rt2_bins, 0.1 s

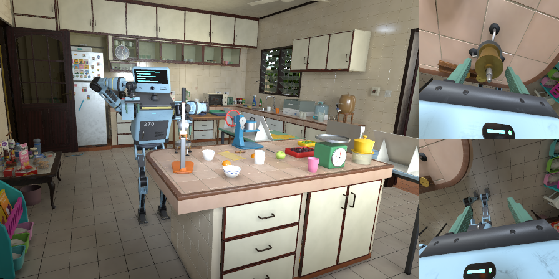R 339 -236 322, 0 1 -100, 0 -100 -1, 79. L 560 132 162, 0 1 -100, 1 -100 -1, 76. Base. Camera 2629 -630 603, -88 42 -21, 42 91 3

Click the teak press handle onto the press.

0 128 128 128 128 128 128 72 128 128 132 128 128 128 78 128 128 128
